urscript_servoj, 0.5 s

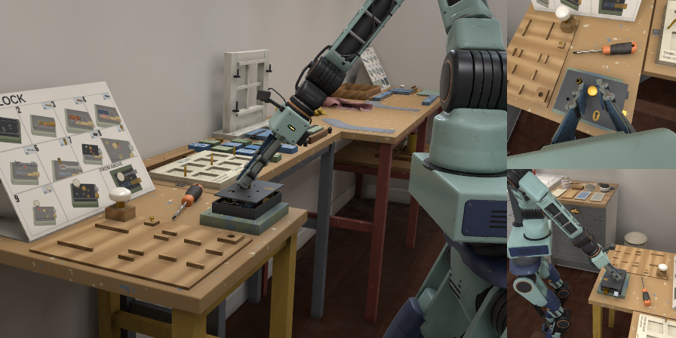R joints 95 42 50 131 -148 0 84, 415 -272 84, 58 3 -81, 8 -100 2, 23. Torso joints 387. Base. Camera 410 1008 429, -1 -97 -25, -100 0 4
servoj([1.6533, 0.7375, 0.8656, 2.2827, -2.5753, 0.0006, 1.4587])
rq_move(213)
set_torso([0.387])
set_base([0.000, 0.000, 0.0000])

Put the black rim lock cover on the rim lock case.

servoj([1.6368, 0.7640, 0.8462, 2.2616, -2.5774, -0.0244, 1.4462])
rq_move(235)
